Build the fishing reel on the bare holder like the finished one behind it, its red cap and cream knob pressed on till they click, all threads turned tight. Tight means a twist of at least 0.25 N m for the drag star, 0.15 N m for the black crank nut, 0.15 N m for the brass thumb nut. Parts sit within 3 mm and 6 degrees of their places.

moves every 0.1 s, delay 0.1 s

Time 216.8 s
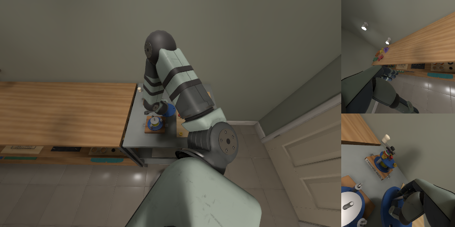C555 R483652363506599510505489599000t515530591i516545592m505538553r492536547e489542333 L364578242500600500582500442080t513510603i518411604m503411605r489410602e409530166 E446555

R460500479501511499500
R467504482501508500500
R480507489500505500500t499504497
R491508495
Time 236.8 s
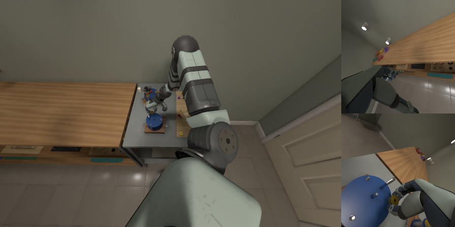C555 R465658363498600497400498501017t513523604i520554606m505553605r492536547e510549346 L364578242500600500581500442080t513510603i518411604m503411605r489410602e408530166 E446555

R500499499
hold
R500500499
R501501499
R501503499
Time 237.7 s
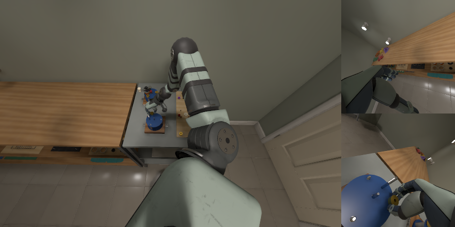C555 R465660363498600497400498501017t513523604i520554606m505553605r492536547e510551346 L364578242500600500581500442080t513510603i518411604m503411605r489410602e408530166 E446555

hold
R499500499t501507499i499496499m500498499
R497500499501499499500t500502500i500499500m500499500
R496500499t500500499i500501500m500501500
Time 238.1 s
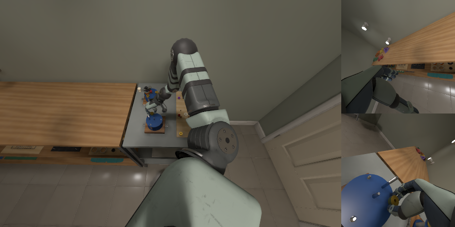C555 R465661363498600498400498501018t512522605i520553606m505552605r492536547e509551346 L364578242500600500581500442080t513510603i518411604m503411605r489410602e408530166 E446555

R495500499501500500500t500500499
R494499499501500500500i500502500m500502500
R494498498501500500500t500502500i500502500m500502500
R494498498501500500500t500501500i500504500m500504500
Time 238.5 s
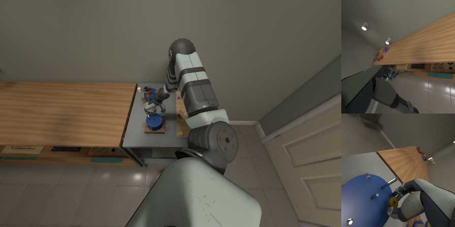C555 R463661363500600499400500501025t512517604i520555606m505554605r492536547e507551346 L363578242500600500581500442080t513510603i518411604m503411605r489410602e408530166 E446555

R494498498501500500500t501499500i500508500m500508500r500499502
Rt501497499i500510499m500510500r500499504
Rt501495499i500510499m500511500r500499504
Ri500507500r500499505
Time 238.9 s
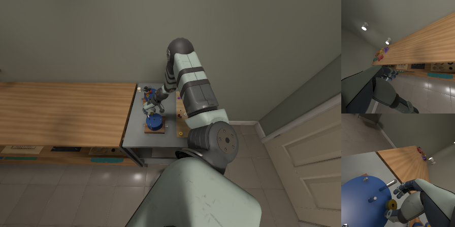C555 R462660362500600500400500501041t512510604i520564605m505563605r492535550e506550345 L363578242500600500581500442080t513510603i518411604m503411605r489410602e408530166 E446555

Rt502498500r500499504
R500499498r500499503
R496499493r500500502
R491499488t501501500
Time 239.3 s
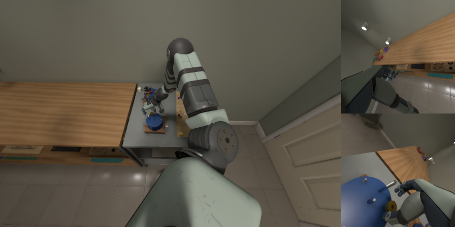C555 R461660362500600500400500501050t513506604i520569605m505569605r492534555e506550345 L364578242500600500581500442080t513510603i518411604m503411605r489410602e408530166 E446555

R486499490
R483499496t500504500
R484500505t498505500
R489500512501500500500t497505500
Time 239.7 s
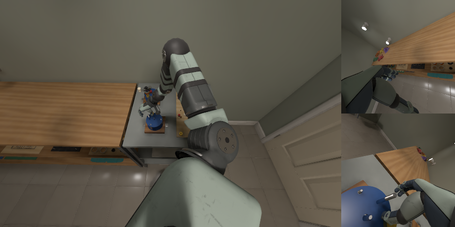C555 R455660359500600500400500501050t516506604i520569605m505569605r492534555e503550344 L364578242500600500582500442080t513510603i518411604m503411605r489410602e408530166 E446555

R499500518t495504500
R509500518t494502500
R517500511t494499500
R520501502
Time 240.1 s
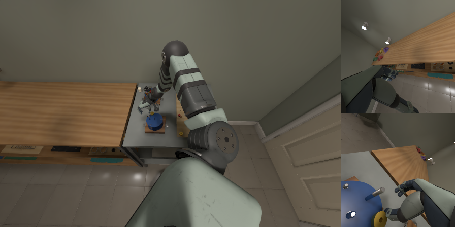C555 R455660365500600501400500501042t513514604i520569605m505569605r492534555e503552345 L364578242500600500581500442080t513510603i518411604m503411605r489410602e409530166 E446555

R519501493t497494501
R514500486t501492501
R505500482t504492501
R496500482t507495500
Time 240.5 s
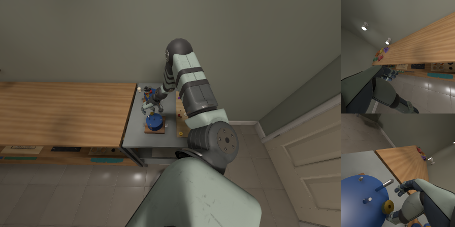C555 R461661363500600501400500501048t505508604i520569605m505569605r492534555e505551345 L364578242500600500581500442080t513510603i518411604m503411605r489410602e408530166 E446555

R487499487t508499500
R482499493t508504501
R483499503t505508501
R488499512t501510501
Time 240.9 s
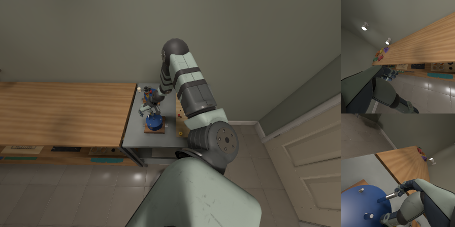C555 R455661359500600500400500501055t516501604i520569605m505569605r492534555e502550344 L363578242500600500582500442080t513510603i518411604m503411605r489410602e408530166 E446555

R498499518t497509500
R508500518t493507500
R516500512t491503499
R521501503t492498499
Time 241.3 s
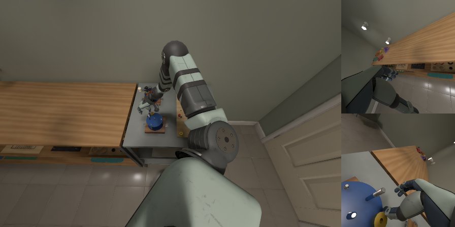C555 R455660365500600501400500501041t517515605i520569605m505569605r492534555e503552345 L364578242500600500581500442080t513510603i518411604m503411605r489410602e409530166 E446555

R520501493t494493500
R515501486t498489501
R506501482t502488501
R497500481t507491501
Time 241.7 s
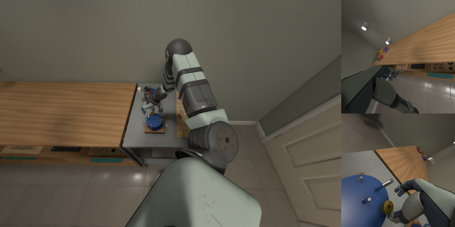C555 R460661363500600501400500501045t504511604i520569605m505569605r492534555e505551344 L364578242500600500581500442080t513510603i518411604m503411605r489410602e409530165 E446555

R488499486t510496501
R482499493t510502501
R482499503t508506500
R487499512t503509500
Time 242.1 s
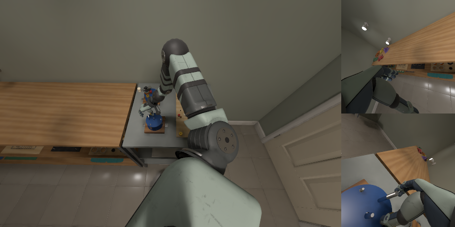C555 R456661359500600501400500501057t516499604i520569605m505569605r492534555e502551344 L363578242500600500582500442080t513510603i518411604m503411605r489410602e408530166 E446555

R497499517t498510500
R508500518t494508500
R517500512t492504500
R521501504t491499500
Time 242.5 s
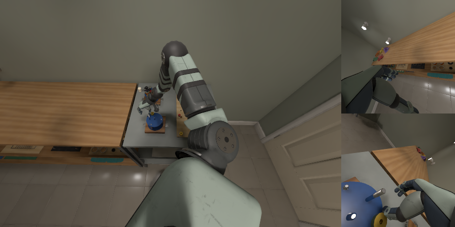C555 R455660365500600501400500501041t519515604i520569605m505569605r492534555e502552345 L364578242500600500581500442080t513510603i518411604m503411605r489410602e409530167 E446555

R520501494t492493501
R517502487t495488501
R508502482t500485501
R499501481t506485501e498499499
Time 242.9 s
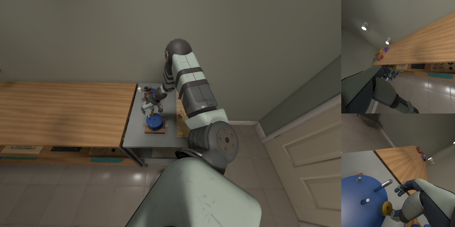C555 R460661363500600501400500501041t503515603i520569605m505569605r492534555e505551344 L364578242500600500581500442080t513510603i518411604m503411605r489410602e409530165 E446555

R489499485t511492501
R483499492t512499501
R482499502t510504501
R485499511t505507501
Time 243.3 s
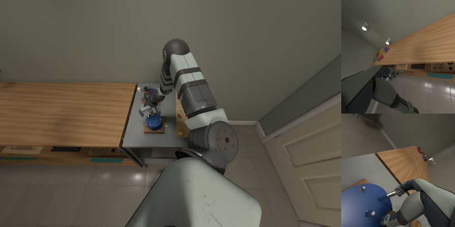C555 R456661359500600500400500501057t515499604i520569605m505569605r492534555e502551345 L363578242500600500581501442080t513510603i518411604m503411605r489410602e408530166 E446555

R496499517t499509501
R507499518t495509500
R516500513t493506500
R521501505t490499500
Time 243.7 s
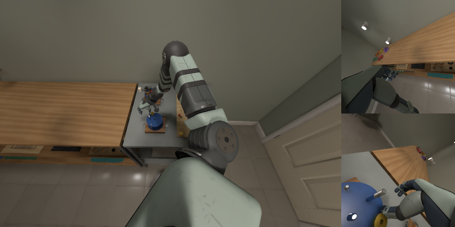C555 R455661365500600501400500501042t523514604i520569605m505569605r492534555e503552345 L364578242500600500581500442080t513510603i518411604m503411605r489410602e409530167 E446555

R523502495t488493500
R522502489t489486501
R517503490t493479501
Rt498473502
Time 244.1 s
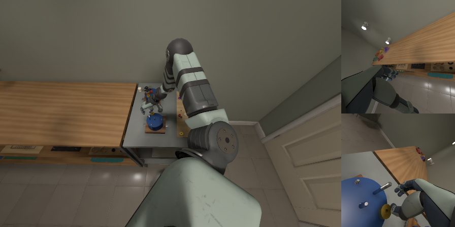C555 R460660363499600501400499501027t507529601i520569605m505569605r492534555e507551345 L364578242500600500581500442080t513510603i518411604m503411605r489410602e410530166 E446555

Rt503468502
Rt507467501
Rt512478499
R498500501t506503501
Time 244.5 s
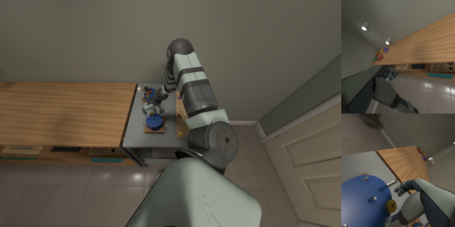C555 R462661362500600501400500501059t509497603i520569605m505569605r492534555e506551345 L364578242500600500581501442080t513510603i518411604m503411605r489410602e408530166 E446555

R488500511t502513502
R483499516t500515502
R489499511t500509500
R497497503t501507500
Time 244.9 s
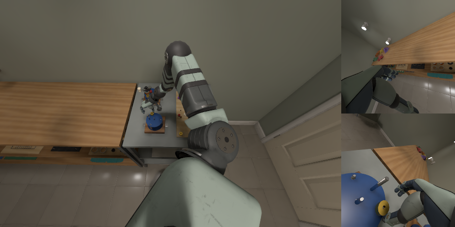C555 R457661367500600501400500501050t512506605i520569605m505569605r492534555e505553345 L364578242500600500582500442080t513510603i518411604m503411605r489410602e409530166 E446555

R501493500t500503500
R501489499t500501500
R501488498
R502490497
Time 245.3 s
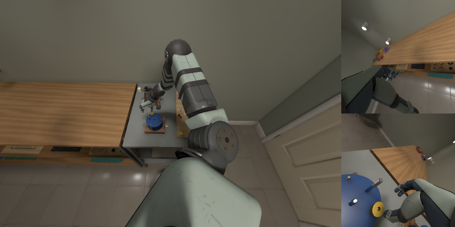C555 R457658367500600501400500501046t513510605i520569605m505569605r492534555e504551345 L364578242500600500581500442080t513510603i518411604m503411605r489410602e408530166 E446555

R507494494
R511497490
R513499488
R512499489
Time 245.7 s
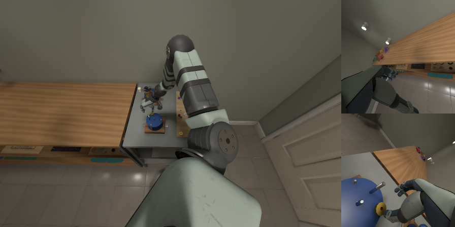C555 R460656364500600501400500501046t513511605i520569605m505569605r492534555e506548344 L364578242500600500581500442080t513510603i518411604m503411605r489410602e409530166 E446555

R507499493
hold
hold
hold
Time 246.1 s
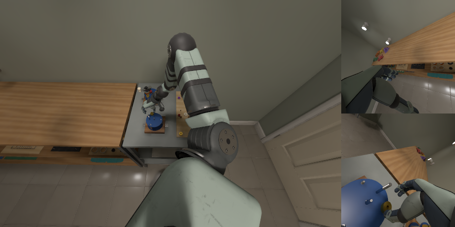C555 R462656362500600501400500501046t513511605i520569605m505569605r492534555e507547344 L364578242500600500582500442080t513510603i518411604m503411605r489410602e408530166 E446555

hold
hold
R502500499
hold
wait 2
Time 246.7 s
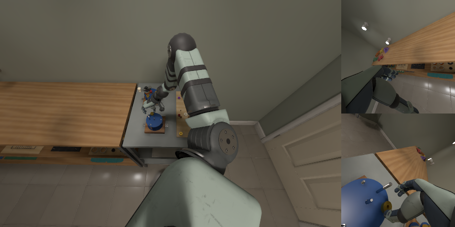C555 R462656362500600501400500501046t513511605i520569605m505569605r492534555e507547344 L364578242500600500581500442080t513510603i518411604m503411605r489410602e408530166 E446555

R501504500
R501509499
R501511499
R500509499
R501506499
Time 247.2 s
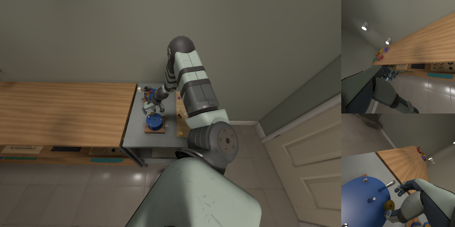C555 R462660362500600501400500501046t513510605i520569605m505569605r492534555e507550345 L364578242500600500581500442080t513510603i518411604m503411605r489410602e408530166 E446555

hold
hold
hold
R503499499500489500500i500496500m500497500
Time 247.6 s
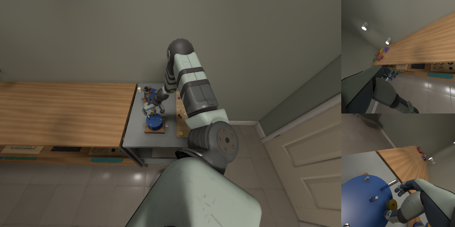C555 R462661362500600501400500501046t513510605i520569605m505569605r492534555e506551345 L364578242500600500581500442080t513510603i518411604m503411605r489410602e408530166 E446555

R506500498500476500500i500495500m500495500
R508500499500462500500i500495500
R507499499500454500500t500501500i500499500m500500501
R505499500500458500500t501512499i499495499m500496499r500500499
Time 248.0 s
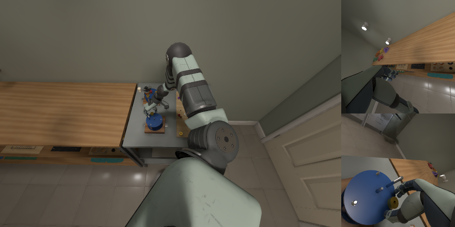C555 R464661362500600501408500462041t513510605i520564605m505564605r492534555e505554346 L364578242500600500581500442080t513510603i518411604m503411605r489410602e408530166 E446555

R502499499499468500500t500501500i500498500m500499500r499500500
R501499498499483500500t500502500m500498500
R501499498500494500500t500506499i500497500m500497500
Rt501521495i499490498m500491497r500500498
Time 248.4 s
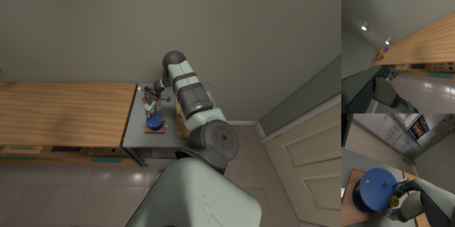C555 R465661362500600500429500430035t513515604i520562605m505563605r491534555e502561346 L364578242500600500581500442080t513510603i518411604m503411605r489410602e409530166 E446555

Rt503531490i498485496m500485495
Rt499495501i500501500m500501501r501500501
Rt499497501i500502501m500503502
R499499498500501500500t500508499i500497500m500498500r500500499
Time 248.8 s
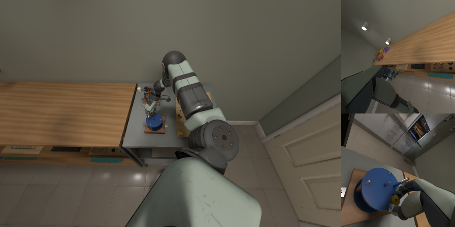C555 R465661362500600501429500429021t513523603i519556604m505557604r492534555e501561346 L364578242500600500581500442080t513510603i518411604m503411605r489410602e408530166 E446555

Rt502520494i499490498m500491497
R500499499500501500500t502523492i499490497m500490496
Rt502523492i499489497m499490497r500500498
R499499498500502501500r500500498
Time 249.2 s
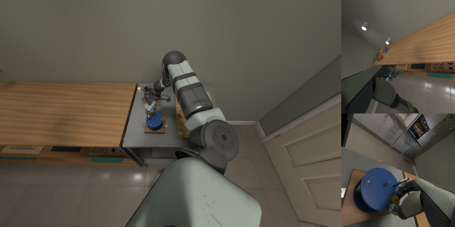C555 R465661362500600500428501430016t513525604i519554604m505555604r491534553e502561346 L364578242500600500581500442080t513510603i518411604m503411605r489410602e408530166 E446555

R499499498500509501500r500500498
R499499499500518500500t502523491r500500498
R499499499500528500500r500500498
R499499499500536500500
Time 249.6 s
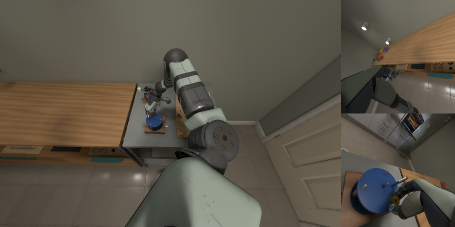C555 R465661362500600500417500444016t513525604i520553605m504554604r491534550e503559347 L364578242500600500581500442080t513510603i518411604m503411605r489410602e408530166 E446555

R499499499501540500500r500501498
R499499499501541500500
R499499499500541500500e510488499
R499499500500541501500r500501499
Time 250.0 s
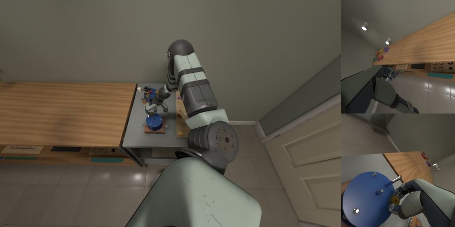C555 R465661362500600501400500497016t513525604i520553605m504554604r491535548e506552346 L363578242500600500581500442080t513510603i518411604m503411605r489410602e408530166 E446555

R499499500501542500500
R499499500501542500500
R499499500500541500500
R500499500500541500500
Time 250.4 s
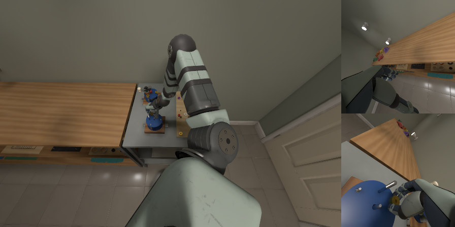C555 R465662362500600500415500553016t513525604i520553605m504554604r491536548e507548345 L363578242500600500581500442080t513510603i518411604m503411605r489410602e408530167 E446555

R500499500501541500500
R500499500501541500500
R500499501501541500500
R501499501501540500500
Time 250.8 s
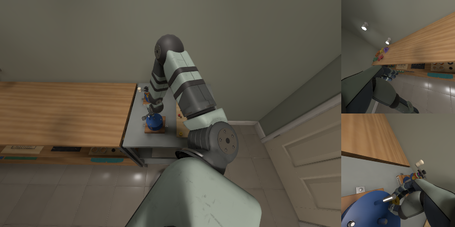C555 R465662362500600500458500591016t512525604i520553605m504554604r491536548e497546341 L364578242500600500582500442080t513510603i518411604m503411605r489410602e408530166 E446555

R501499501501534500500
R501499501501525500500
R501499500501514500500
hold
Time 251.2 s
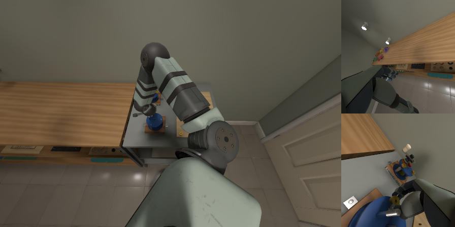C555 R465662362500600500499500600016t512525604i520552605m504554605r491536548e487550336 L364578242500600500581500442080t513510603i518411604m503411605r489410602e409530166 E446555

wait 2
Rt502512496i499495498m500495498
Rt499500500i500499500m500499500
Rt500499500i500501500m500501500
hold
Rt501500500i500501500m500501500
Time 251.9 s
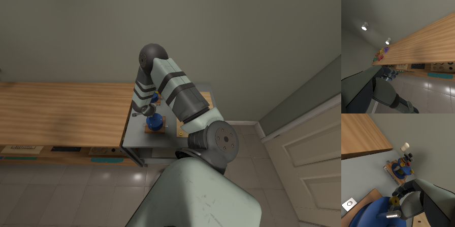C555 R465662362500600501501499600020t512522604i520554605m504556605r491536548e485550335 L364578242500600500581500442080t513510603i518411604m503411605r489410602e409530166 E446555

Ri500501500m500501500
Rt500496500i500505500m500505500
Rt500493500i500507500m500506500r500499504
Rt500494500m501505500
Rr500499505
Rt501498500r500499504
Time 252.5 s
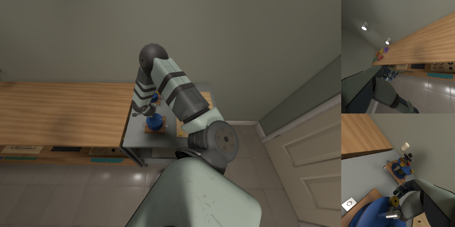C555 R465662362500600501501499600031t512517604i520561605m505561605r491535551e485550335 L364578242500600500581500442080t513510603i518411604m503411605r489410602e409530166 E446555

Rt501498500r500499503
Rr500500502
hold
Rr500500501
hold
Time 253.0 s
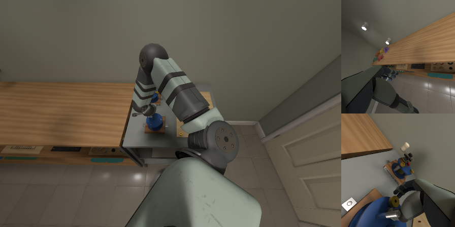C555 R465662362499600501501499600034t512516604i520561605m505562605r491534555e485550335 L364578242500600500581500442080t513510603i518411604m503411605r489410602e409530166 E446555

R501499499500494500500t501500500
R501499499500484500500
R501499500500473500500e524494512
R501500500500464500500t500501500
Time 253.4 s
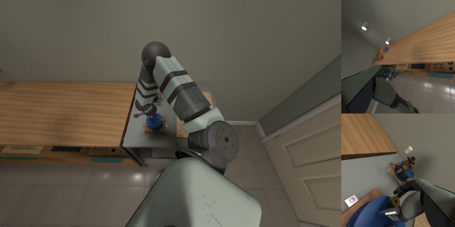C555 R465662362500600500486500599034t513515604i520562605m505562605r491534555e488549336 L364578242500600500581500442080t513510603i518411604m503411605r489410602e409530166 E446555

R502501500500460500500
R502500500500458500500
R501499499500456500500
R501498499500454501500
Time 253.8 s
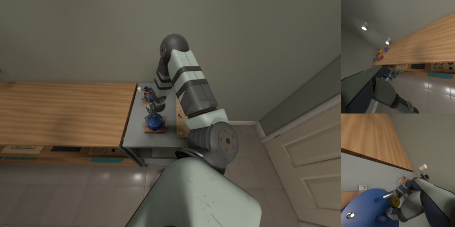C555 R465662362500600501435500576033t513516604i520562605m505562605r491534555e501547342 L364578242500600500581500442080t513510603i518411604m503411605r489410602e408530166 E446555

R500499499499450501500
R501499500499446500500
R501499499500444500500
R501499499500445501500
